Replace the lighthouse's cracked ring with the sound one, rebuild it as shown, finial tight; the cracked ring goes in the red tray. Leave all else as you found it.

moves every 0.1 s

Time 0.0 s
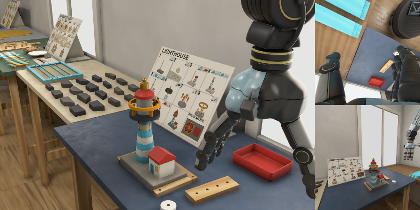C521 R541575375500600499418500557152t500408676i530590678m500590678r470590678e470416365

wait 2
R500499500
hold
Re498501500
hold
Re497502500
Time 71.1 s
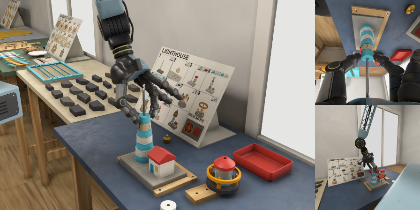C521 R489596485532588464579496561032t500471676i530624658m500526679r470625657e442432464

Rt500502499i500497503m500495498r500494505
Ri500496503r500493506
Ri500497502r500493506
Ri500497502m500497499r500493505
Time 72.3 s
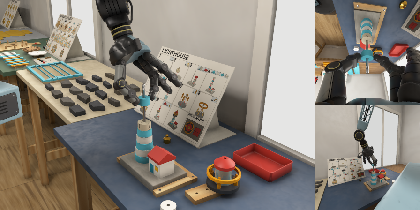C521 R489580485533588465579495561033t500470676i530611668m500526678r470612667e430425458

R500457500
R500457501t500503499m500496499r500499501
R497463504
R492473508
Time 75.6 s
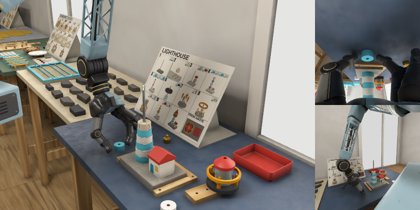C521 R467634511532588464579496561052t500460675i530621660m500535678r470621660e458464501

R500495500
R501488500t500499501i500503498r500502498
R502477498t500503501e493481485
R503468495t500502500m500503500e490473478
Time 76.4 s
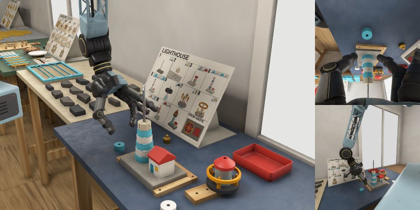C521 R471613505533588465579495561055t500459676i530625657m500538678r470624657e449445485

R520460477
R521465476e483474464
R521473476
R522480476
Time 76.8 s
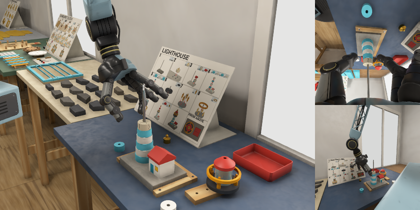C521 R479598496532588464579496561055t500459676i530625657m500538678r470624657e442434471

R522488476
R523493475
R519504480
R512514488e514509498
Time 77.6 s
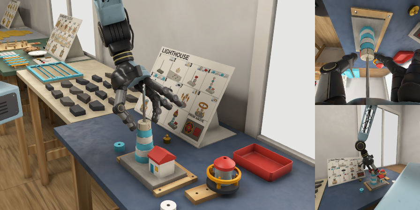C521 R489601485532588464579496561055t500459676i530625657m500538678r470624657e446436466

hold
Rm500499500
Rt500504500m500495500
Rt500505500
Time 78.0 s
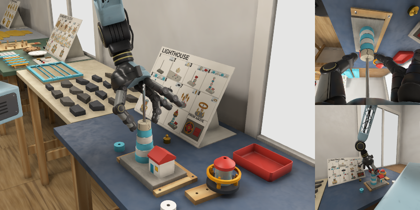C521 R489601485532588464579496561053t500460676i530625657m500537678r470624657e446436466

Rm500495500
Rt500505500m500495500
Rt500505500m500495500
Rt500505500m500495500
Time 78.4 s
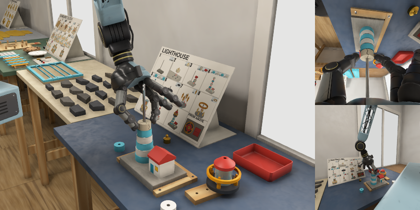C521 R489601485532588464579496561041t500466676i530625657m500530678r470624657e446436466

Rt500505500m500495500
Rt500501500m500494500
Rt500502499i500498501m500496498r500499501
Ri500495504m500495498r500495505
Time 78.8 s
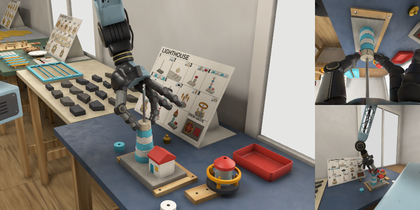C521 R489601485532588464579496561037t500467676i530624658m500527679r470624657e446436466

Rt500505499i500493506m500495498r500493506
Ri500494505r500492506
Ri500493506r500496503
Ri500494504r500495504
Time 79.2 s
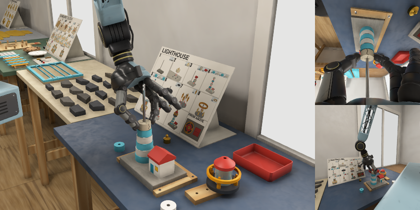C521 R489601485532588464579496561036t500468676i530616664m500528678r470616664e446436466

Rr500495504
R500493500
R500483500i500498501r500499501
R500470500
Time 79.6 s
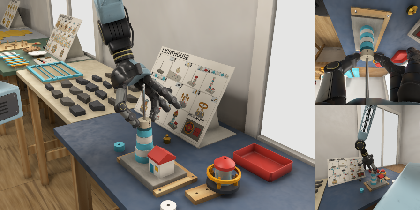C521 R489598485532588464579496561036t500468676i530611667m500528678r470612667e444434465

R499461500
R500456500r500502498
R500455500
R501460500e468482483
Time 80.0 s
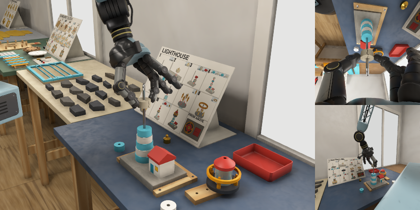C521 R489581485533588464579495561036t500468676i530610667m500528678r470613666e429424458

R500469500r500497501e476487486
R501482500
R501492500
hold
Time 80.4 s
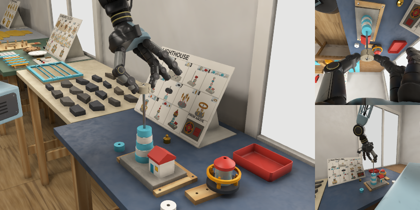C521 R489573485532588464579496561036t500468676i530610667m500528678r470610667e422421455

R500500500
hold
R500495500
R500487500
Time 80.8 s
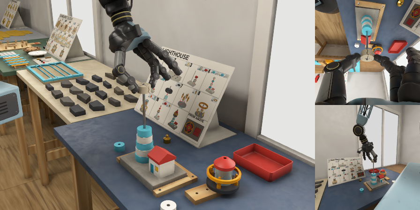C521 R489572485532587464579496561036t500468676i530610667m500528678r470610667e422421455

R502477500
R504469500501499500500
R514475499501496501500
R526488497501492501500
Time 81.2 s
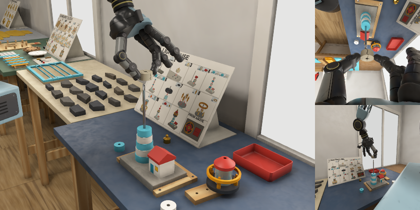C521 R491562485533588465578495563036t500468676i530610667m500528678r470610667e413417452

R539505496501489501500
R547514496502487501500
R550519496502486501500e537514492
R550522496502485501500e540516490
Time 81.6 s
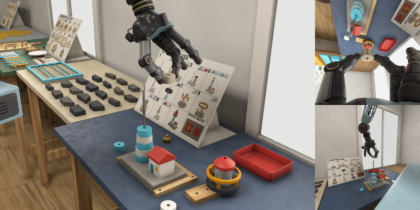C521 R509566483536589473566496575036t500468676i530610667m500528678r470610667e424421449

R549525497502485501500e540518490
R547526497502485501500e540520490
R546528497502485501500
R546529497502485501500
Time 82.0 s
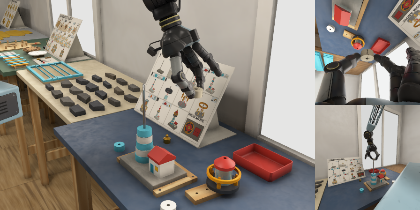C521 R528576482538591482550497587036t500468676i530610667m500528678r470610667e441429445

R546531498502485501500
R545531498502485501500
R544532498502485501500
R544532498501485501500e540536479
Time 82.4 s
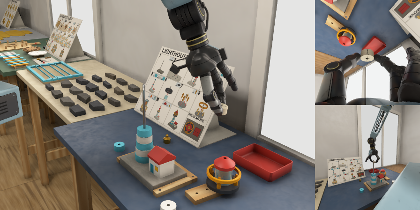C521 R547589482537592492531496595036t500468676i530610667m500528678r470610667e457441439

R544533498501485501500
R543535498501485501500
R543535499502485501500
R542535500501485501500
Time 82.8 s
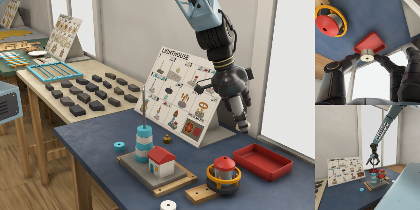C521 R564603481535594500510496599036t500468676i530610667m500528678r470610667e473459430

R540534499501486501500
R536533500501487501500
R528526501501489501500e521543481
R520518500501492500500e514531486
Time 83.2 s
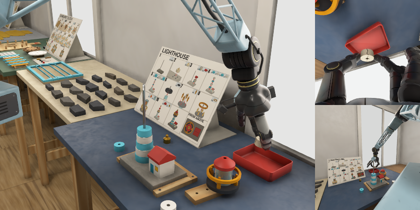C521 R579616481532595506492496600036t500468676i530610667m500528678r470610667e485478422

R511509500e507516493
R504503501
hold
hold
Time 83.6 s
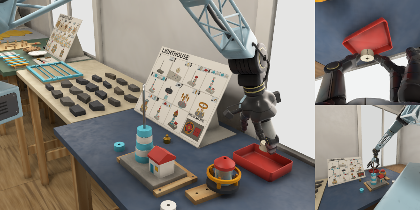C521 R582618481532594508489495599036t500468676i530610667m500528678r470610667e487483420

R501505500
R501513501
R502522502
R502526502500499500500
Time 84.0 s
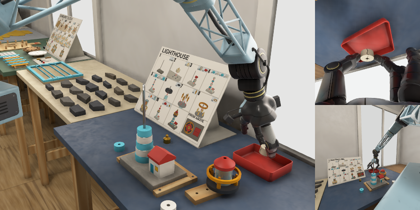C521 R582623481532594508489495599036t500468676i530610667m500528678r470610667e488485421

R500525501
R500520499
R500514500
R500511500t500503499m500496499
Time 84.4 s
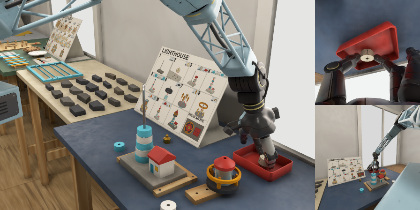C521 R582631481532595508488495599036t500468676i530610667m500528678r470610667e491491423

R500507500t500501500m500499500
Rt500499500m500501500
hold
Rt500498500m500501500
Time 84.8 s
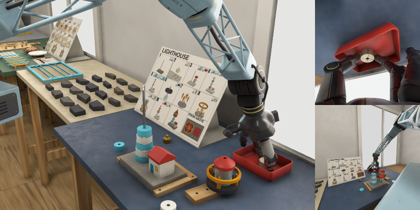C521 R582633481532594508488495599038t500468676i530610667m500529678r470610667e491491424

Rt500498500
Rt500496500m500503500
Rt500493500i500505497m500505500r500505497
Rt500492501i500509494r500508494
Ri500510492r500511493
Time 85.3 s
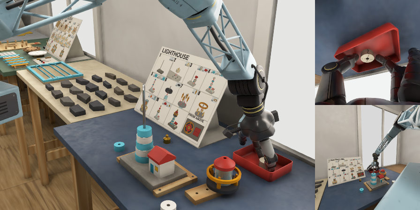C521 R582633481532594508488495599048t500463676i530617663m500534678r470616663e491491424

Rt500495501i500508493
R500500500t500496500i500506495r500506496
R500493500e499498496
R500484500e496492494
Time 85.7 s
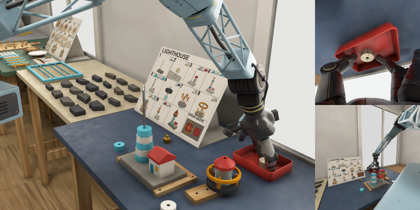C521 R582632481532594508488495599052t500459676i530624657m500534678r470623659e491491423

R499472498500502500500t500501500r500501498e492483494
R497466495500504500500t500501500m500504500e489476495
R493468484500512499500t500499500m500505500r500504497e485468500
R488475471500520499500t500499500r500503497
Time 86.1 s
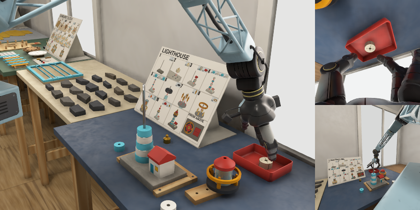C521 R581619477534594505500495600056t500459676i530624657m500538678r470623659e487482422

R483482463500527499500r500504497
R479486460499530499500
R476490459498531498500e482467524
R473492460498531498500
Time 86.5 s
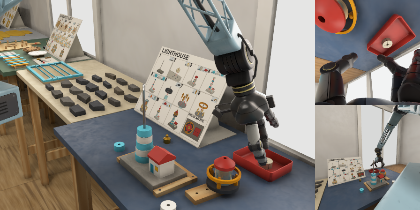C521 R572614460535593490540495591057t500458676i530624657m500539678r470624657e479466429

R470494461498532499500
R468495464498532499500
R466498466497532499500e490485520
R463501468497531500500
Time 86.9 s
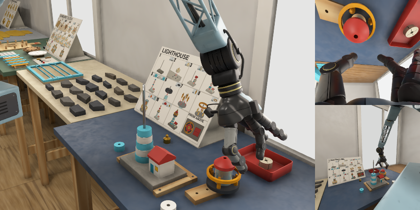C521 R559612445530592474576494565057t500458676i530624657m500539678r470624658e473457438

R461503471497531500500
R458505474497531500500
R457506479496532500500e497498513
R456509481497532501500e500501509
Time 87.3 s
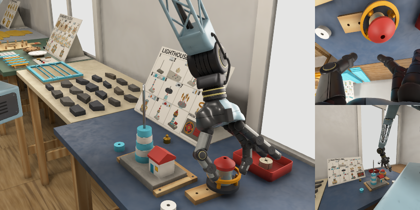C521 R541614435516590461596494526057t500458676i530624657m500539678r470624658e470454444

R455511484497532502500e503503508
R454512487497531502500e504504508
R453514491497531502500e505507507
R454515493497531502500e506509505
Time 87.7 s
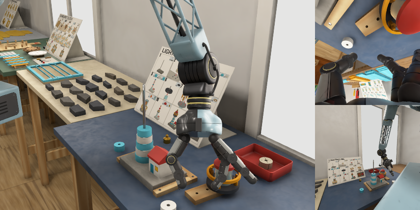C521 R523618429497589455598495483057t500458676i530624657m500539678r470624658e471455447

R456515497497530502500e507509502
R460513499498527502500
R470511500499520502500
R480508500499513502500
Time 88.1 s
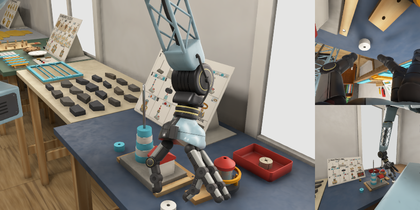C521 R508623429481588456587495451057t500458676i530624657m500539678r470624658e473458447

hold
R497501501500502501500
hold
hold
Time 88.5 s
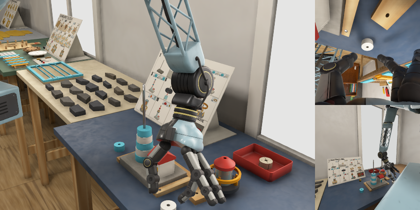C521 R506624429478588457585496448057t500458676i530624657m500539678r470624658e474459447

R501506501
R502513502
R502519502
R501521502
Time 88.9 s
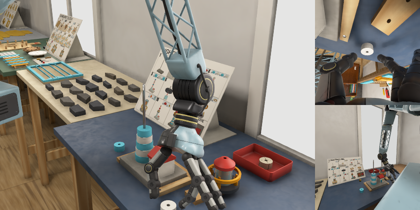C521 R507629429478587457585496448057t500458676i530624657m500539678r470624658e476462448

R501518502
R500513501
R500506500
hold
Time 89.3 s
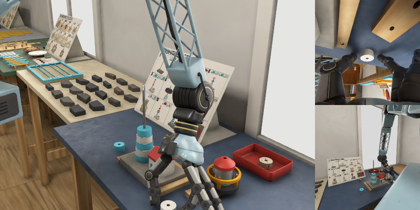C521 R507634430478588457585496448057t500458676i530624657m500539678r470624658e479467450

hold
Rt500502500m500498500
Rt500505500m500495500
Rm500495500
Rt500505500m500495500
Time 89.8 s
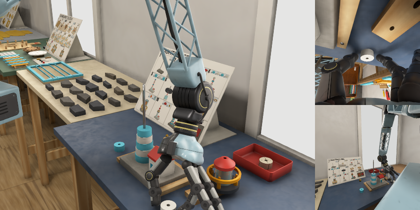C521 R507634430478588457585496448049t500462676i530624657m500535678r470624658e479467450

Rt500505500m500494500
Rt500505500m500494500
Rt500505500m500494500
Rt500505500m500494500
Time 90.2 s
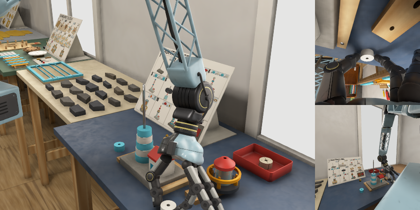C521 R507634430478588457585496448038t500467676i530624657m500528678r470624658e479467450

Rt500505500m500494500
Rt500502499i500499501m500496498r500500499
Rt500502499i500494505m500495498r500497502
Ri500493506r500496503
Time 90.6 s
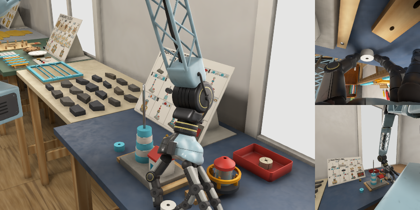C521 R507634430478588457585496448036t500468676i530621660m500527678r470618663e479466450

Rt500503499i500492506m500496499r500498502
Ri500493505
Ri500494504r500502498
R500498500
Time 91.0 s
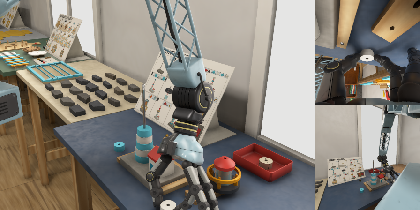C521 R507634430478588457585496448036t500468676i530613666m500527678r470616665e479467450

R500492500e496493495
R500483501i500498501r500502498e492487494
R499471504500498500500e484478496
R499461510500494500500e477470501
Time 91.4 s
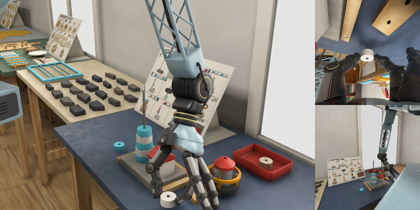C521 R507626431479588457587496450036t500468676i530610667m500527678r470611668e476462448

R498455519500488500500e471465507
R496453527500484500500e467464511
R495453532500481500500e464464513
R495453532500480501500e462466511
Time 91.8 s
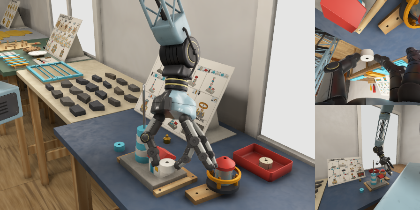C521 R506606441491588453596495472036t500468676i530610667m500527678r470611668e462447452

R494453531499479501500e461467508
R493453530499479501500e459468504
R492452530500479500500e457468502
R489453530500479500500e455470501
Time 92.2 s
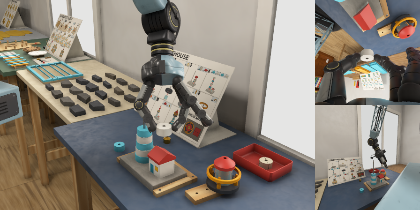C521 R503587454505588452600495502036t500468676i530610667m500527678r470611668e445433454

R486455530500479500500e454472500
R484457533500479501500e453475499
R482458534500479501500e454478498
R481460536500479500500
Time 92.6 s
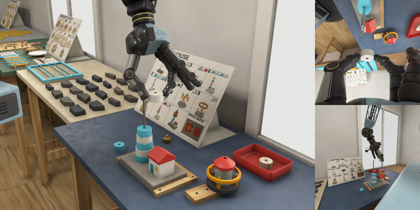C521 R497569467519588456595496532036t500468676i530610667m500527678r470611668e426422454

R482462536500480500500
R483465536500480500500
R485473532500483501500
R488483526500486501500
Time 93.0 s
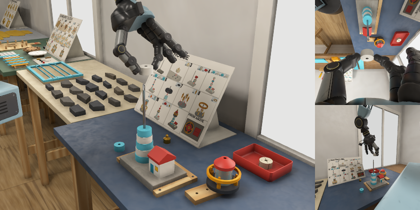C521 R490556481530588462583495556036t500468676i530610667m500527678r470611668e408416453

R493499516500491501500
R497512509500496500500
R499518503500499500500
R500517501
